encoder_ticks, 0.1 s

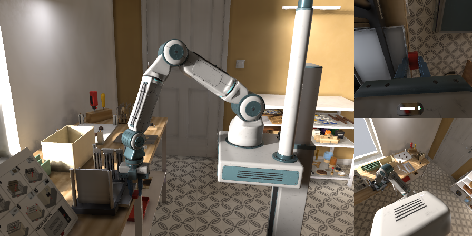R joints -17 51 15 108 -28 25 -43, 486 229 26, 0 0 -100, -100 -8 0, 25. Torso joints 552. Base. Camera 188 1160 623, 14 -95 -29, -99 -15 1
1858,2629,2215,3273,1728,2332,1562,25,552,0,0,2048

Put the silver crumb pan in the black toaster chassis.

1870,2644,2222,3233,1729,2354,1546,0,552,0,0,2048
